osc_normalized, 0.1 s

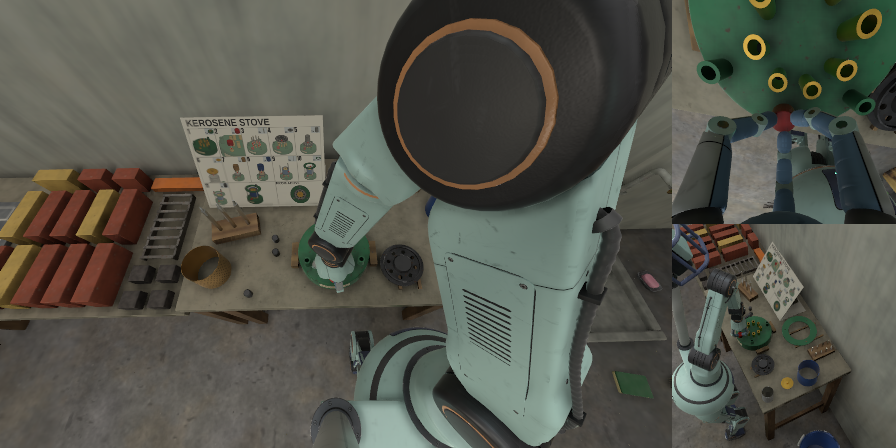R 221 213 92, 0 0 -100, -27 -96 0, 20, tips 0 -17 144, 16 8 144, -15 9 144. Base. Head 0 62. Camera 35 210 747, 46 0 -89, 0 -100 0

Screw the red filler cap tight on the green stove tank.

[0.000, -0.002, 0.008, 0.000, 0.000, 0.244, 0.44, 0.000, 0.000, 0.000, 0.005, 0.010, -0.002, -0.008, 0.004, -0.003, 0.000, 0.000, 0.000, 0.000, 0.000]
